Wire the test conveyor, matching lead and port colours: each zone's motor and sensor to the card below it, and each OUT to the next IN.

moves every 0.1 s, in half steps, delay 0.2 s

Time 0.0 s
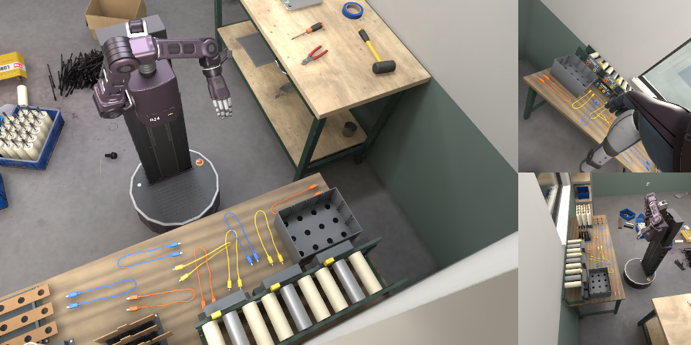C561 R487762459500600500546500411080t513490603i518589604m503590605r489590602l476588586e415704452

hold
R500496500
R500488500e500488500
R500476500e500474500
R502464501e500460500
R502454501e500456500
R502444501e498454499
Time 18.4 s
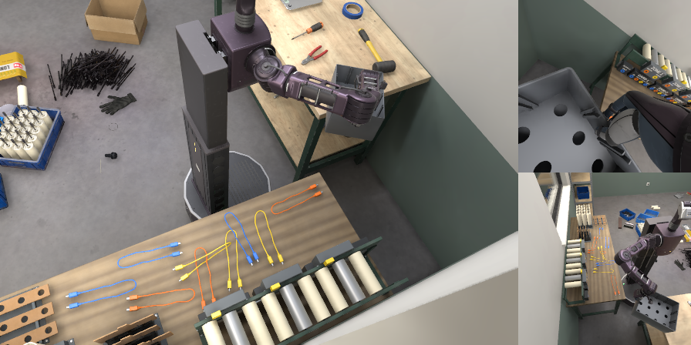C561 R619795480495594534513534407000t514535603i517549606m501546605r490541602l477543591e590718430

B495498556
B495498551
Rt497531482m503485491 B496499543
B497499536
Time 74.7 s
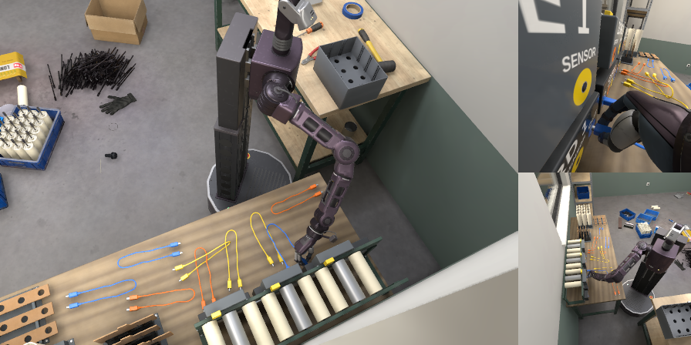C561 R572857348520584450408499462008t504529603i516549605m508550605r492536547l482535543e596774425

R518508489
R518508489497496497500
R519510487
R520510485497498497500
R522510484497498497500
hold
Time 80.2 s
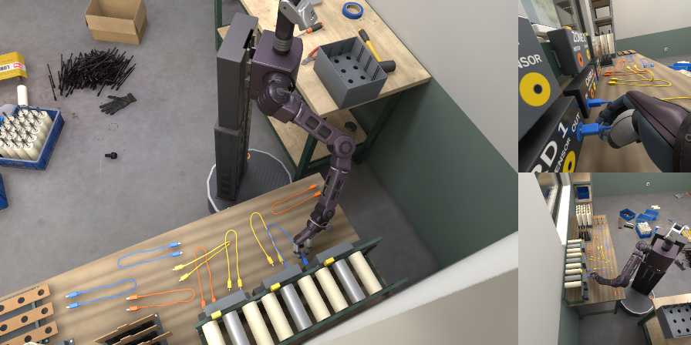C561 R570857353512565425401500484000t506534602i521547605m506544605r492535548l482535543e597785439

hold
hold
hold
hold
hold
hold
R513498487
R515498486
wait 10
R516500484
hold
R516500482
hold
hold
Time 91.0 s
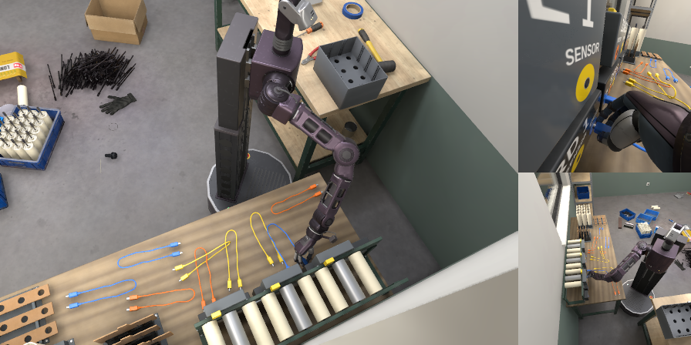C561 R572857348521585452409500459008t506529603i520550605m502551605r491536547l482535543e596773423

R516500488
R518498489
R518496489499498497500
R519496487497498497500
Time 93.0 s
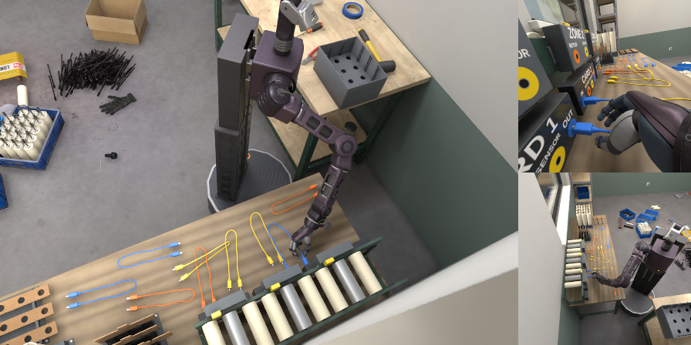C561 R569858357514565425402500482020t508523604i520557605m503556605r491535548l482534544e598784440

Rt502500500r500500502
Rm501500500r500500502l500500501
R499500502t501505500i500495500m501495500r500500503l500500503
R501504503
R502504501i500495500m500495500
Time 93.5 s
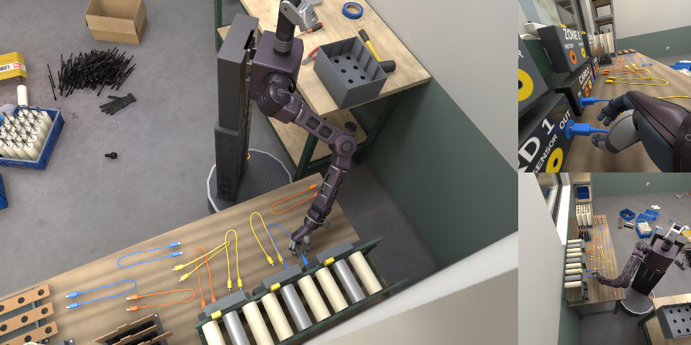C561 R568859357514564425402500482021t512523604i520556605m505556605r491534553l482533548e597785441

R503502499t500504500i500495500m500495500
R503498497t500504500i500495500m500495500
R504494493t500504500i500494500m500495500
R505492491t500504500i500494500m500495500
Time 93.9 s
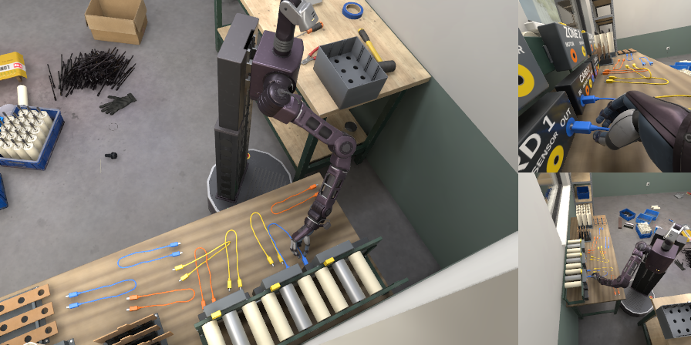C561 R569860357514564425402500482009t513528604i520550606m506549605r491534556l482533550e597786440

R508494490t500504500i500494500m500495500
R510496489t501499500i499499499m500495500
R513498485498500499500m500494500
R513500485t501505498i499494498m499498498
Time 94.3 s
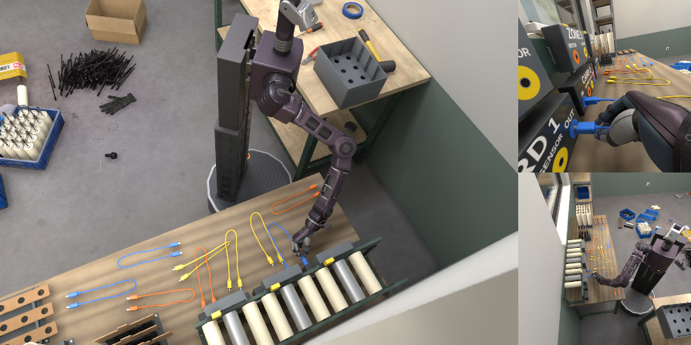C561 R569859355513564425401500483001t512531605i521546606m506544606r491534556l482533550e597785438

Rt502510497i499492498m499497497r500500498l500500499
R510500489t503511498l500500498
Rt504511498i497489497r500500497
Rt505511497m500496498l501500498
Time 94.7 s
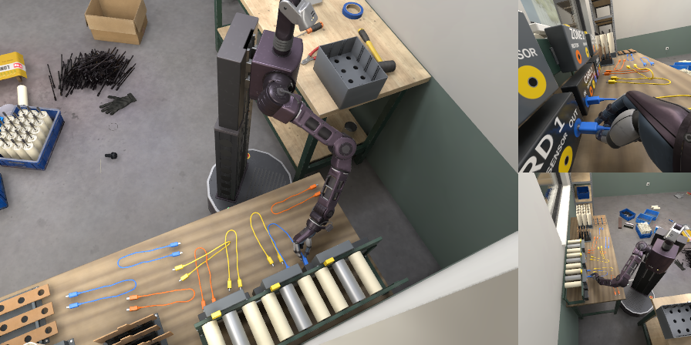C561 R570859354513564424401500483001t509531604i521548607m505541604r491534555l482533550e597784437

Rt505512496i497488496r500500498l501500498
Rt505514495i497487495m500494497r500500498
hold
R503498490t506516494i496486495m499494497r500501498l500501498
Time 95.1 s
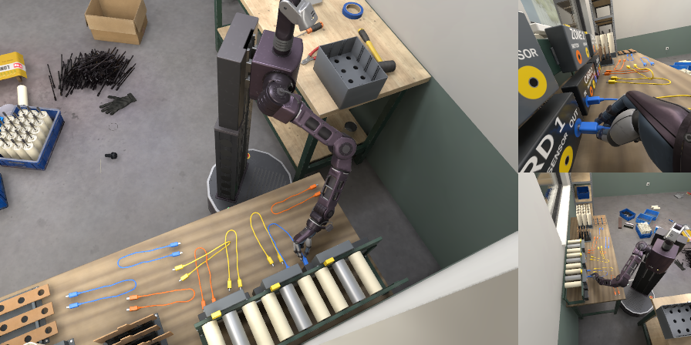C561 R570858354513564424401500483000t508532604i521548607m506541604r492534552l482533547e597784437

hold
R504496489t506518493i496485494m498493496r500501498
R504496489
R506496487t507520492i496484494m500492496r500501498l500501499
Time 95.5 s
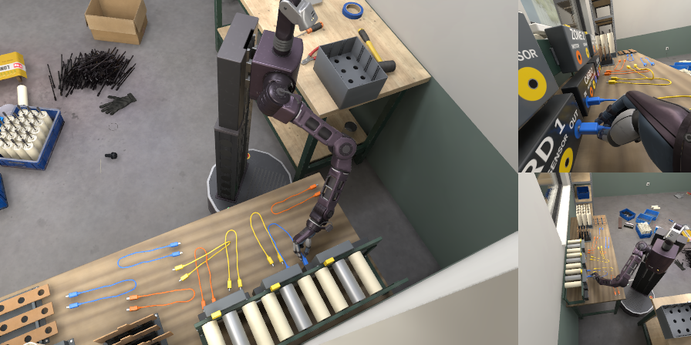C561 R570858354513564424401500483000t507533604i521547607m504541604r492535550l482534545e597784437

hold
hold
hold
Ri497483493m499490494r500501499l500500499
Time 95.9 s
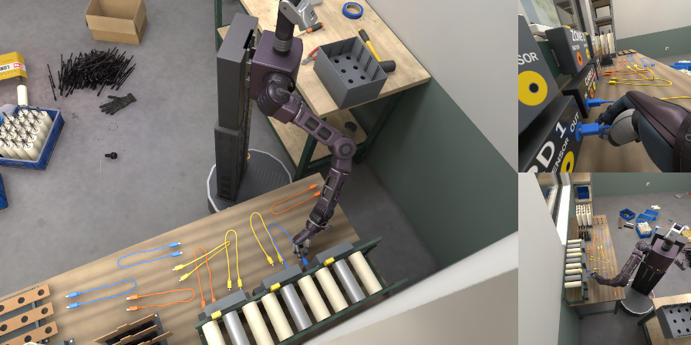C561 R570858353513564424401500483000t506535603i520547607m505542605r492536548l482535544e597784436

R509498492
R511498491
R513498492i493487495r500500499
R514498490t509519492
R514498490
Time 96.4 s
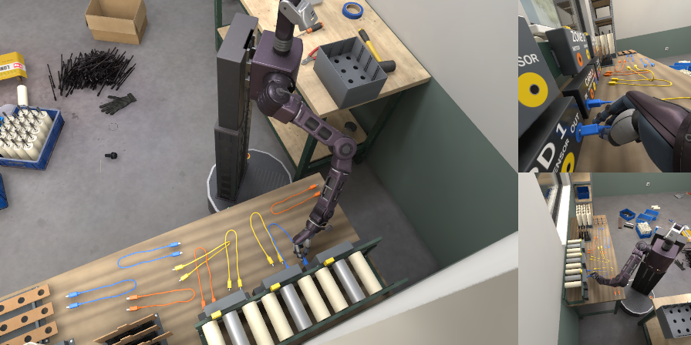C561 R570857353512564424401500484000t506535603i524544606m503542605r492536548l482535543e597784436

Ri494485494
Rt510518493
R511500491
hold
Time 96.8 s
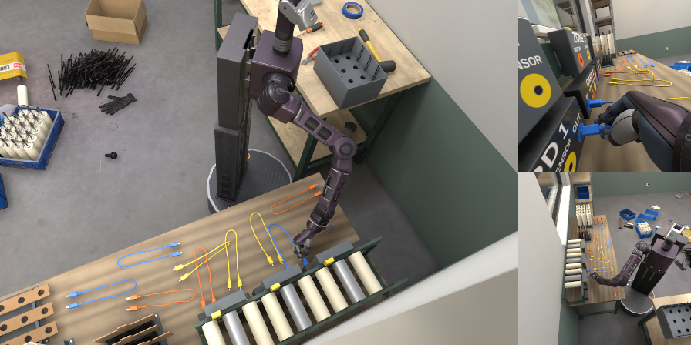C561 R570857353512564424401500484000t504536602i520546607m503543606r492536547l482535543e597783436

hold
hold
hold
hold
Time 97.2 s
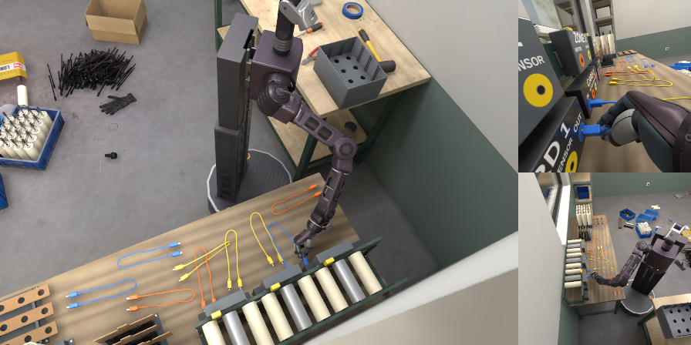C561 R570857353513564424401500483000t502535603i516547607m503541605r492536547l482535543e597783436

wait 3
R511500493
R511498493
hold
R513496492
hold
R514496490
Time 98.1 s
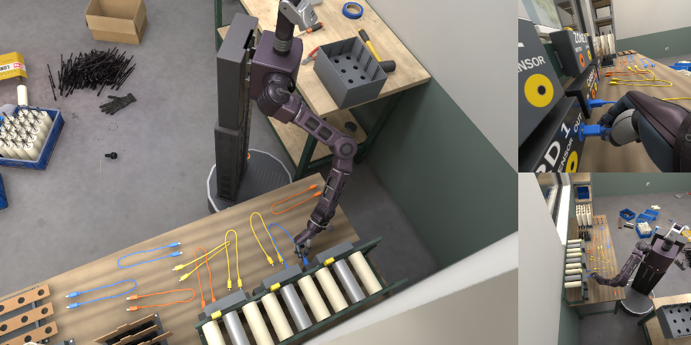C561 R570857353512564424401500483000t502534603i515547607m503541605r492536547l482535543e597783436

hold
hold
hold
hold
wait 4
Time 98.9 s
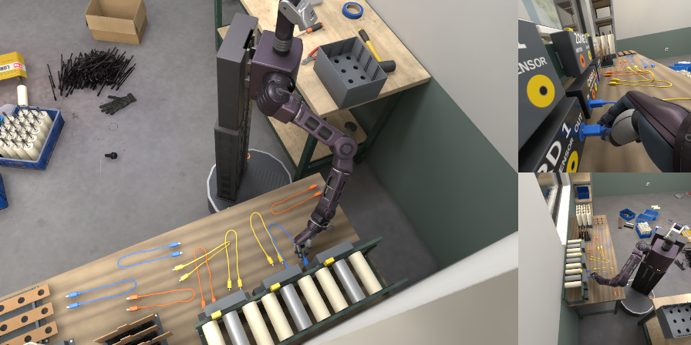C561 R571856353512564424401499484000t502534603i515547607m503542605r492536547l482535543e597782436

R512500489
hold
hold
R513500487
hold
R515502486
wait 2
R507500498
R502500507
R501500509
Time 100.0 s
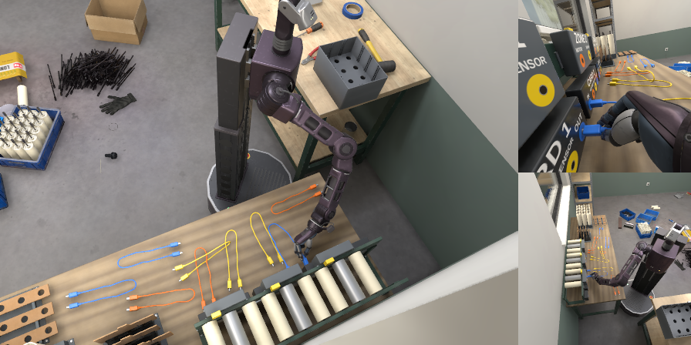C561 R571856353512564424401499484000t501535603i515547607m503542605r492536547l482535543e597783435

hold
hold
hold
R499498504500500500500
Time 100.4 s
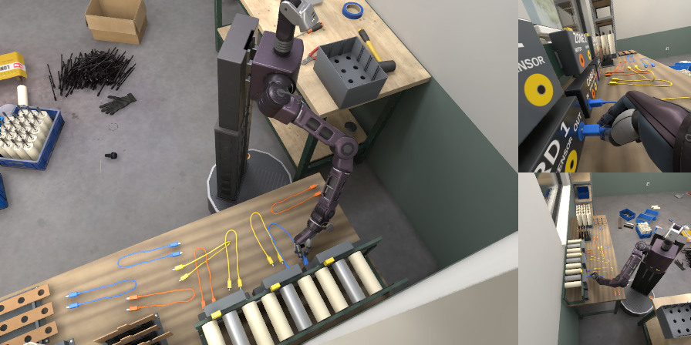C561 R571857353513564424401500483000t502534603i515547607m503541605r492536547l482535543e598783437

hold
hold
hold
Rt511519493
Rt511509497i502490496m502498497r500499502l500500501
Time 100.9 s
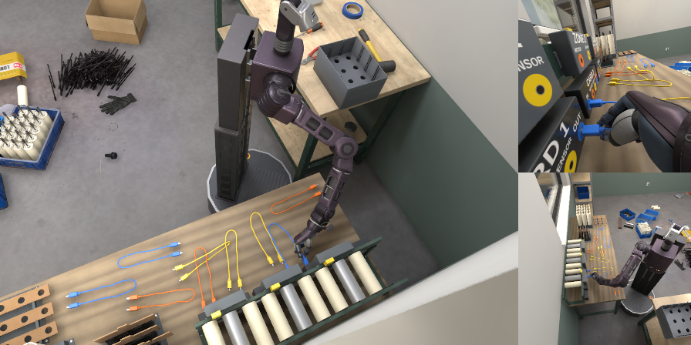C561 R570857353513564424401500483000t503534603i516547607m503541605r492536547l482535543e597783437

Rt510496501i504502499m502510500r500499504l500499503
Rt509489502i503510500m501515501r500498507l500499504
Rt509487502i502511499m501515501
Rt509488501i501508499m500509501r500499504
R501498498t506493500i500502499m500503500l500500501
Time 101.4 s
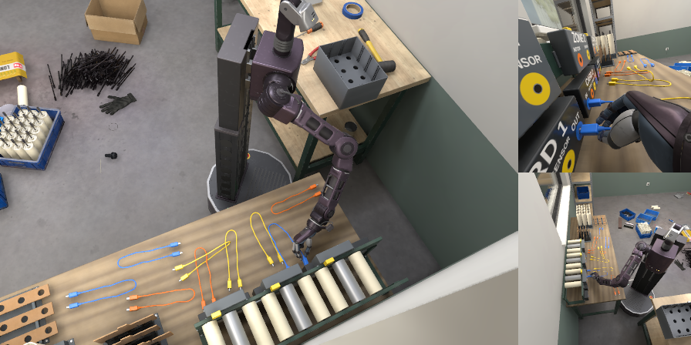C561 R570857354513564424401500483010t507529604i519552606m505551605r492534552l481534546e597783438

Rt500499500r500500501l501499503
R498500506t498502500i500499500m500499500r500500501
R494504513
R490508518
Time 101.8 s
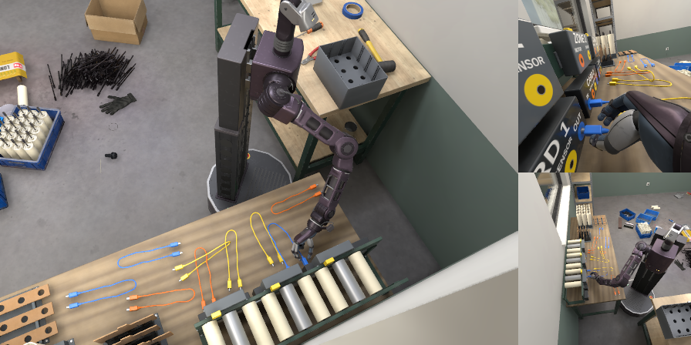C561 R571856353513564424401500483024t514520605i520556605m505557605r492534555l482533549e598783437

R487508519
R488506517e500504506
R492504510
R497500503
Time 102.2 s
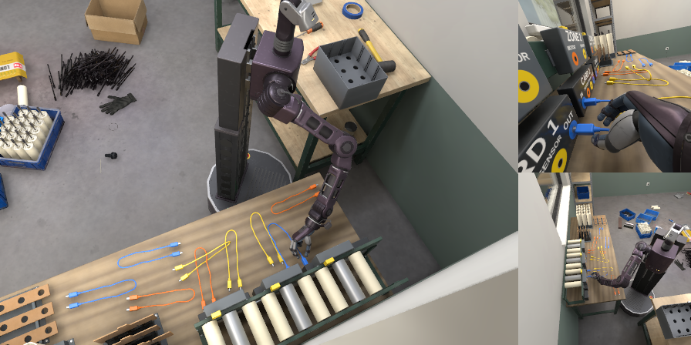C561 R569858357513564424401500483021t513522605i520556605m505556605r492534556l482533550e597785440

hold
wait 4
R500498500
hold
hold
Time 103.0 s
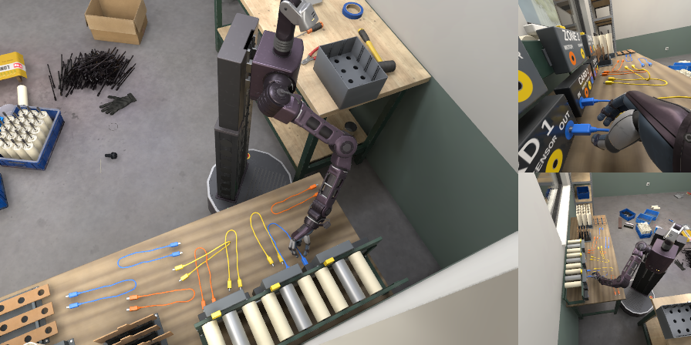C561 R568858357513564424401500483021t513522605i520556605m505556605r492534556l482533550e597784440

hold
R501504503t500505500i500495500m500495500
R501508503
R502506501t500505500i500495500m500495500
R503500499t500505500i500495500m500495500
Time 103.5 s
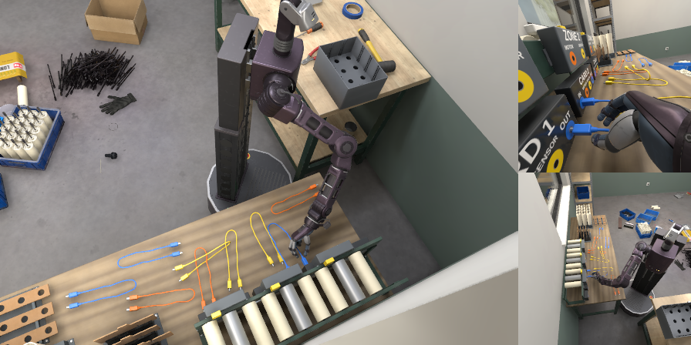C561 R568859357513564424401500483019t513523605i520555605m505555605r492534556l482533550e597785440

R504496495t500505500i500495500m500495500
R507494492t500505500i500494500m500494500
R508492490t500505500i500494500m500494500
R506494489t500502499i499498499m500499499
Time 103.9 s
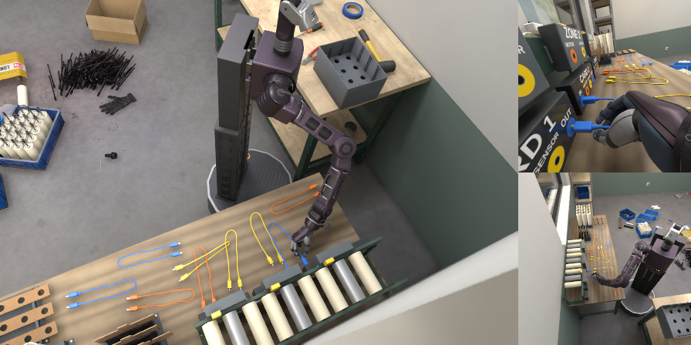C561 R569859356513564424401500483006t513529605i520549606m505548606r492534556l482533550e597785439

R507494485t502510497i498493498m500496498r500500499l500500499
R509496484t502510497m500496498r500500498l500500498
R509498486i499492498
R510500489r500500498
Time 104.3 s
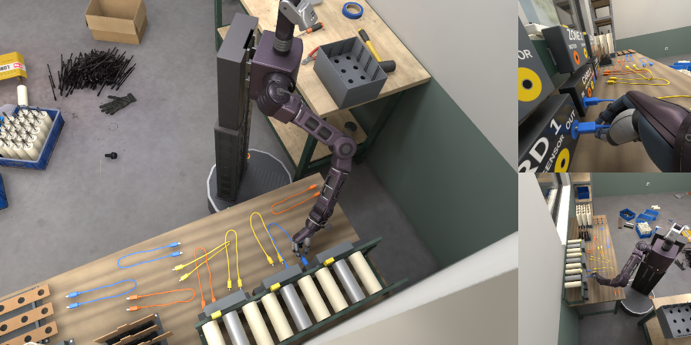C561 R569858355512564424401500484001t511533604i520548606m505545605r492534555l482533550e597784437

Rl500501499
Rr500501498
hold
R512502489
R515504486
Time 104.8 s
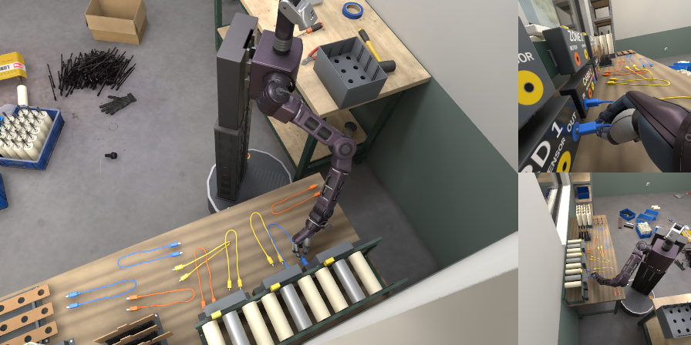C561 R569858354512564424401500484000t510535604i520548607m505544605r492535552l482534547e597783436

R518504485
R521506482
R522506478501496498500
R524506476
R525506475
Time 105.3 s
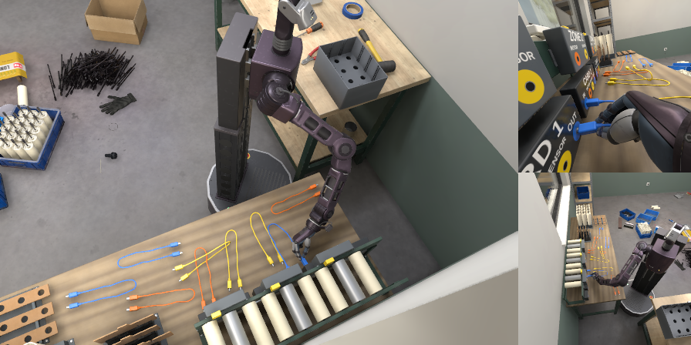C561 R569858354511564424401499485000t510536604i520549607m505544605r492535552l482534547e596784435

hold
hold
Rt506506498i497487496m500494497l500500499
Rt506507498r500500499
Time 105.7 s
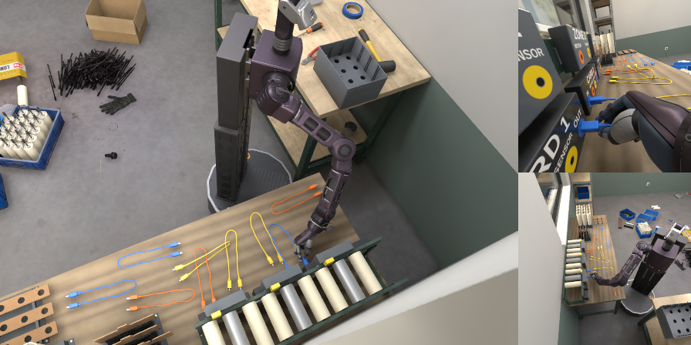C561 R571858353512564424401500484000t508537603i521552608m505545606r492535552l482534547e596783434

R511506487i497486495m499493497
R505506497t506502500i498490497m499498498r499500500
R502504507t506492502i499498498m500505499r500500502l500500501
R500504506t505486502i500506499m500510499r500500503
R501500504t504485502i499504498m500510500
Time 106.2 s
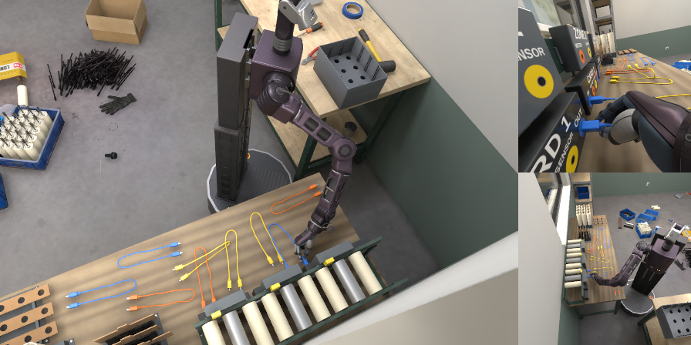C561 R571858353513564424401500483000t507538603i522552607m505545606r492535551l482534546e596784435

R500490506t504486501i499504498l500500501
R498476512t501494500i498501499r500500501l500500501
R498462514t500499500l500500501e518468510
R498452512l500500501e520456509
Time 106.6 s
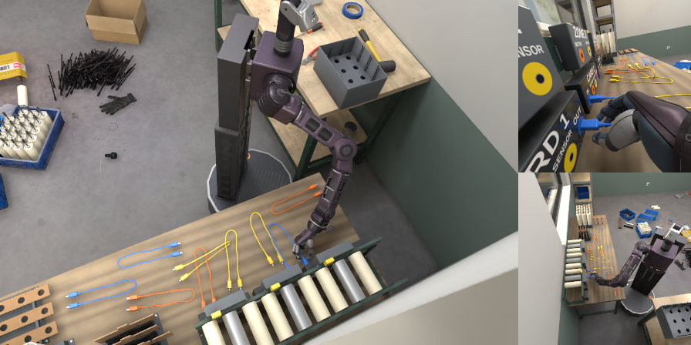C561 R572858354513564424402500483022t513521605i521556605m505556605r492535554l482534548e598783437

R498448508r500499501e519454506
R499448504t500501500e516456503
R497456501l501499501e512462502
R497466501e508472501
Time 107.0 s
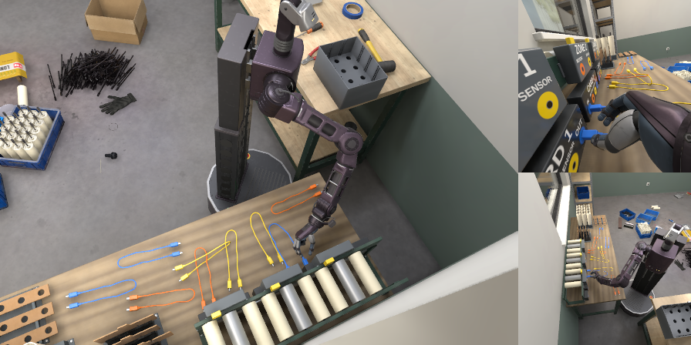C561 R571850356514564424402500482022t513522605i519557605m505556605r492534555l482534549e601776439

R499480502
hold
hold
hold
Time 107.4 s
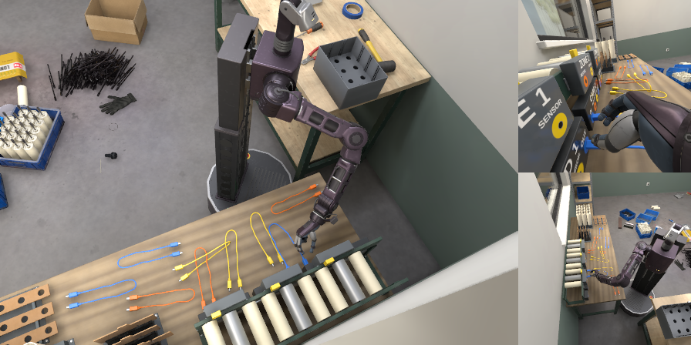C561 R571843356514564424402500483022t513522605i519557605m505556605r492534556l482533550e603770439

B498499505
B491499518
B480497536
B471496552
B466495562
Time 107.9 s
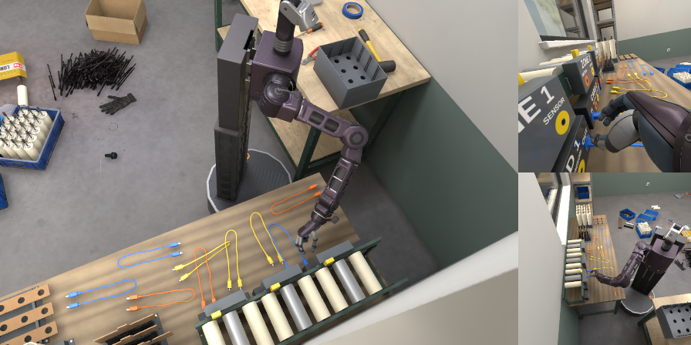C561 R573843356515564425402500481022t513522605i519557605m505556605r492534556l482533550e603770441

B467496563
B470496556
B477497542
B487498523
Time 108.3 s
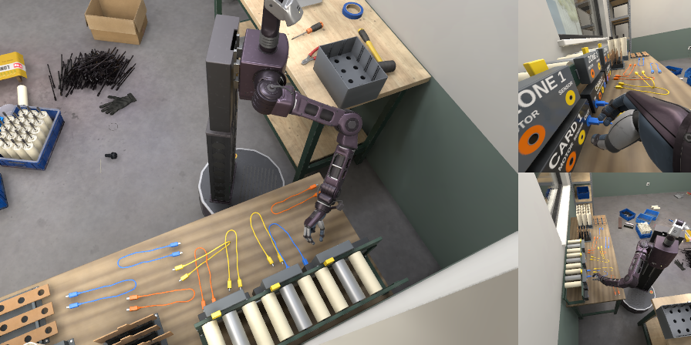C561 R582842368527564428406500465022t513522605i519557605m505556605r492534556l482533550e599770456

hold
hold
hold
hold
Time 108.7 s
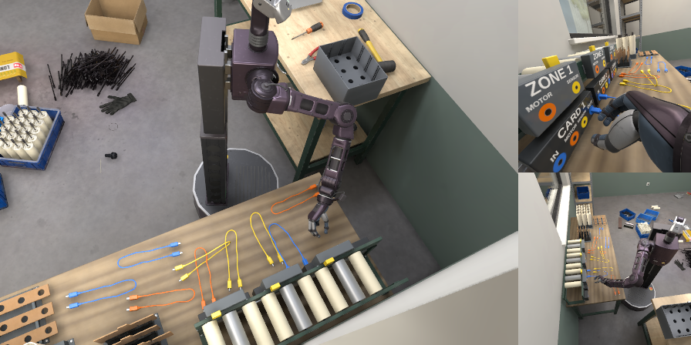C561 R587842374533564430409500458022t513522605i519557605m505556605r492534556l482533550e596770462

hold
hold
hold
R497500501
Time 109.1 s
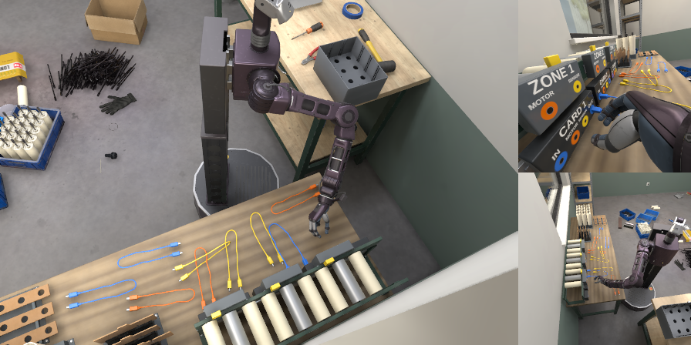C561 R587843374533564430409500458022t513522605i519557605m505556605r492534556l482533550e596770462

R487500494502502501500
R472502482506502502500
R449506475507504504500
R431508473509506505500
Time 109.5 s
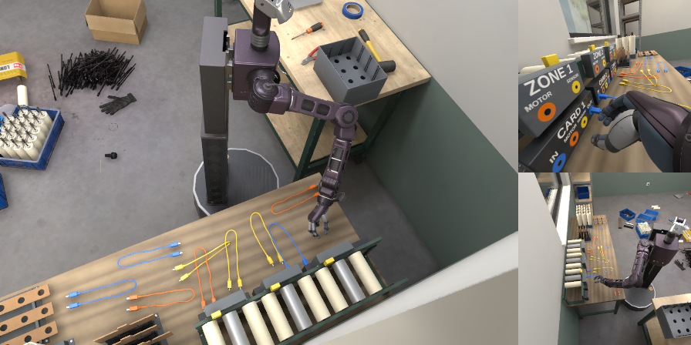C561 R586843373532565431409500458022t513522605i519557605m505556605r492534556l482533550e596770462

R414508468511508506500
R402508466515508507500
R395508462515508505500
R397510462515508505500
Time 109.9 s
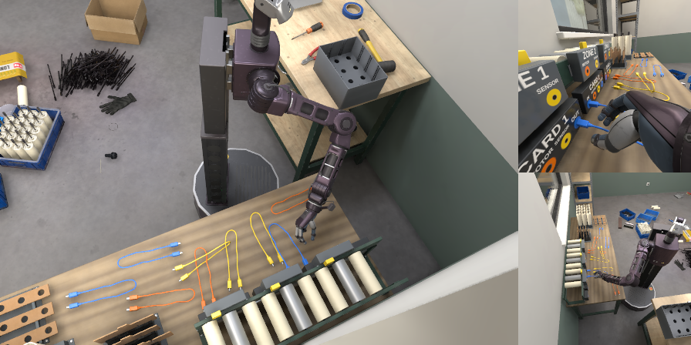C561 R571845366526571435407500462022t513522605i519557605m505556605r492534556l482533550e595773456

R397510462515510505500e474540445
R397510462515510505500e469540441
R395508462513508506500
R395508462513508504500
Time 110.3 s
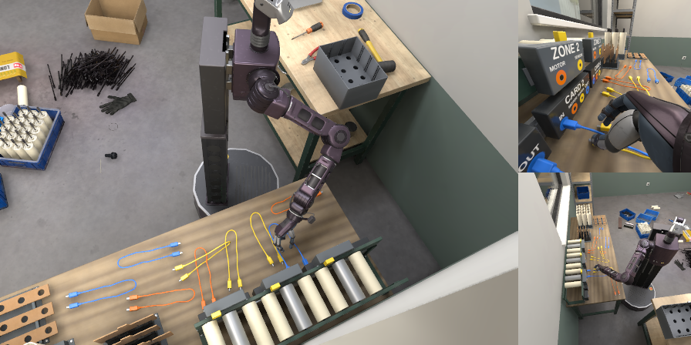C561 R549848359520579442405500468022t513522605i519557605m505556605r492534556l482533550e590781446

R397508462515508505500
R397510462515508505500
R399510463515508505500
R404510465513508504500
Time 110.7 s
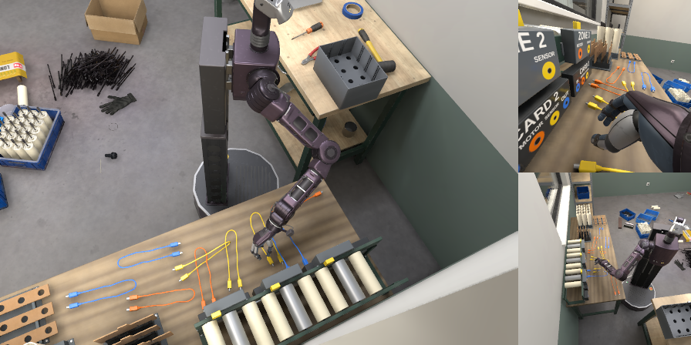C561 R528850351514585449404500474022t513522605i519557605m505556605r492534556l482533550e582788433

R421516464511508504500
R444524465508506501500e445512449
R470528469e452524472
R488526477502500501500e463528490
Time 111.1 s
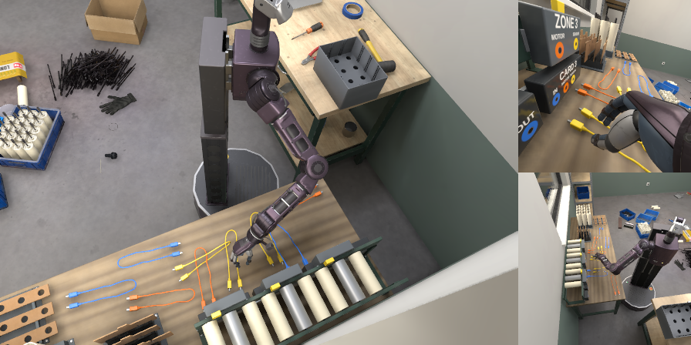C561 R510854343509589456402500479022t513522605i519557605m505556605r492534556l482533550e571790418

R500516487e478516495
Re492506499
hold
hold
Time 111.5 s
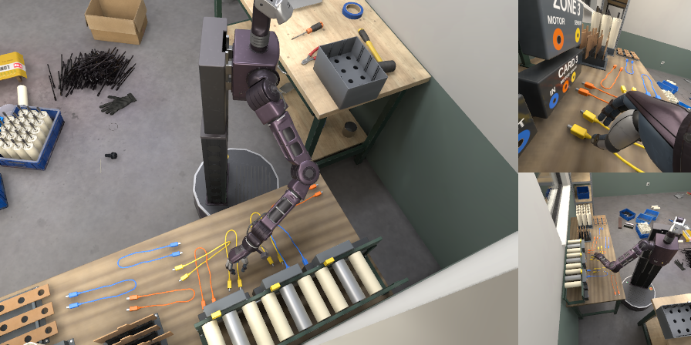C561 R507858339509590458402500479022t513522605i519557605m505556605r492534556l482533550e563794414

hold
hold
R499498504
hold
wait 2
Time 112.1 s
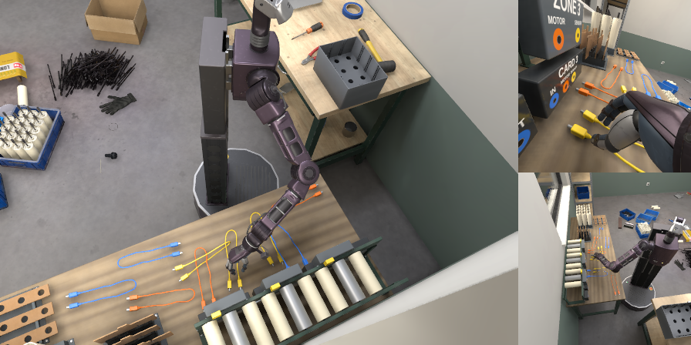C561 R507858339509590458402500479022t513522605i519557605m505556605r492534556l482533550e563795414

R502506492e488508498
R506514481e476520496
R508522469500502500500e462526494
R509526465e454530491
R507528473e453530495
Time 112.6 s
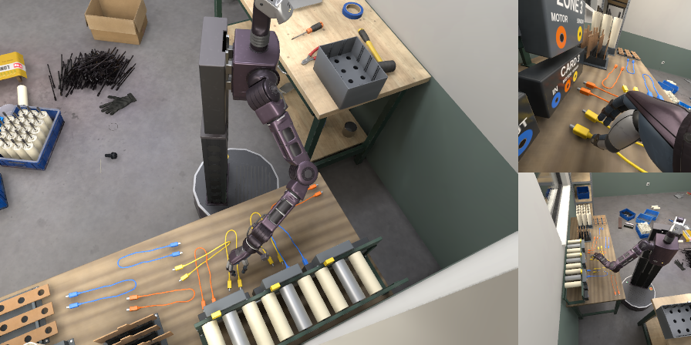C561 R508860337509590458402500479022t513522605i519557605m505556605r492534556l482533550e561796414

R503530484e456530500
R502526494e463524503
R500518500e474518502
Re485510501
